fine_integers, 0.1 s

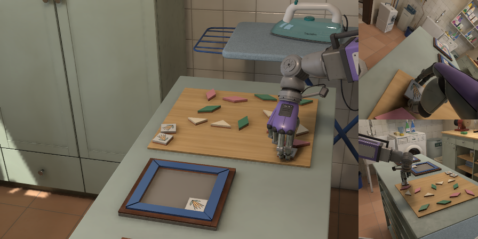R 510 8 26, 0 0 -100, 4 100 0, 43, tips 15 16 122, 24 74 123, 6 74 122, -8 29 69, -17 30 59. Base. Camera 285 1260 814, 35 -80 -48, -92 -38 -4
51032,819,2569,-557,-31396,-4,4290,1487,1621,12184,2369,7394,12277,594,7429,12249,-789,2896,6863,-1655,3026,5932,0,0,0

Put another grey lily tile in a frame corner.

51479,1279,4204,-1176,-31418,122,2820,1510,2642,12072,2346,6933,12244,582,6980,12145,-793,2829,6569,-1626,3035,5848,3,18,0
